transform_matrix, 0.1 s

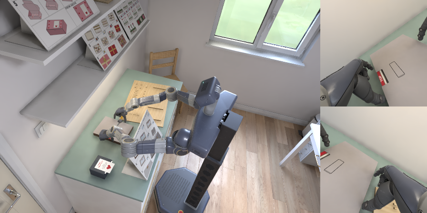R 702 31 46, -2 12 -99, 98 20 1, 58, tips 17 -3 124, 16 96 126, 6 43 74, -10 40 66, -21 39 60. L 658 243 46, 3 -12 -99, -98 -20 -1, 57, tips 17 2 124, 15 -96 126, 6 -43 75, -10 -40 66, -22 -40 59. Base. Camera -104 936 1422, 31 -64 -70, -85 -52 9
right matrix: -0.204 0.979 -0.015 0.702 0.971 0.204 0.124 0.031 0.124 0.010 -0.992 0.046; gripper: 0.058; thumb: 0.017 -0.003 0.124; index: 0.016 0.096 0.126; middle: 0.006 0.043 0.074; ring: -0.010 0.040 0.066; little: -0.021 0.039 0.060
left matrix: 0.196 -0.980 0.035 0.658 -0.973 -0.198 -0.117 0.243 0.121 -0.011 -0.993 0.046; gripper: 0.057; thumb: 0.017 0.002 0.124; index: 0.015 -0.096 0.126; middle: 0.006 -0.043 0.075; ring: -0.010 -0.040 0.066; little: -0.022 -0.040 0.059
base: 0.000 0.000 0.000

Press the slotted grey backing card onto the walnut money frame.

right matrix: -0.203 0.979 -0.015 0.702 0.971 0.204 0.123 0.030 0.124 0.011 -0.992 0.053; thumb: 0.016 -0.003 0.125; index: 0.015 0.096 0.126; ring: -0.010 0.040 0.067; little: -0.021 0.039 0.059
left matrix: 0.197 -0.980 0.034 0.659 -0.973 -0.200 -0.116 0.243 0.121 -0.010 -0.993 0.052; thumb: 0.016 0.003 0.124; middle: 0.006 -0.044 0.074; little: -0.021 -0.040 0.059
